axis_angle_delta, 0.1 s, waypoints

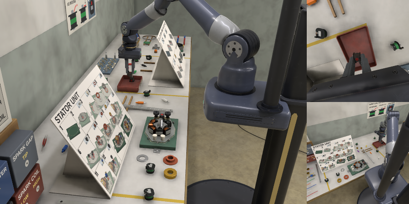R 584 -257 889, 0 1 -100, 100 9 0, 19. Base. Camera 136 1190 1483, 19 -87 -46, -97 -22 2

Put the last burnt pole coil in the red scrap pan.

position: -0.1 0.2 -1.1; rotation: -0.12 -0.23 0.97 0.5; gripper: 1.7
base: 0.1 0.0 0.0
